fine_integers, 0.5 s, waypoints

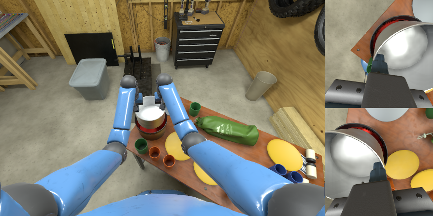R 602 -4 245, 2 2 -100, 9 -100 -2, 0. L 589 153 246, 3 -1 -100, 8 -100 2, 0. Base. Head 0 54. Camera 105 -2 927, 59 0 -81, 0 -100 0
60238,-407,24495,-31167,-1405,-378,0,58878,15285,24595,31232,1299,493,0,0,0,0,4,9422

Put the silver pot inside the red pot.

60126,-875,22569,-31424,-1419,-87,95,58657,15786,22671,31414,1307,95,0,0,0,0,7,9424
